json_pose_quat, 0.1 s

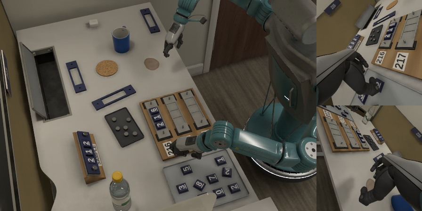R 597 -260 93, 0 0 -100, 87 50 0, 35, tips 15 12 111, 15 82 112, 6 44 74. L 732 226 69, 0 0 -100, -84 54 0, 22, tips 17 -21 106, 17 -72 107, 6 -44 74. Base. Camera 1051 833 1228, -21 -58 -79, -94 33 0
{"right": {"position": [0.597, -0.260, 0.093], "rotation": [0.001, 0.499, 0.866, -0.001], "gripper": 0.035, "thumb": [0.015, 0.012, 0.111], "index": [0.015, 0.082, 0.112], "middle": [0.006, 0.044, 0.074]}, "left": {"position": [0.732, 0.226, 0.069], "rotation": [0.002, 0.478, -0.879, 0.000], "gripper": 0.022, "thumb": [0.017, -0.021, 0.106], "index": [0.017, -0.072, 0.107], "middle": [0.006, -0.044, 0.074]}, "base": [0.000, 0.000, 0.000]}

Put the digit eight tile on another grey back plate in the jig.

{"right": {"rotation": [0.001, 0.500, 0.866, -0.001], "thumb": [0.015, 0.012, 0.112], "index": [0.015, 0.082, 0.113]}, "left": {"position": [0.722, 0.286, 0.064], "rotation": [0.002, 0.387, -0.922, 0.000], "thumb": [0.016, -0.021, 0.106], "index": [0.017, -0.073, 0.107], "middle": [0.006, -0.044, 0.073]}}
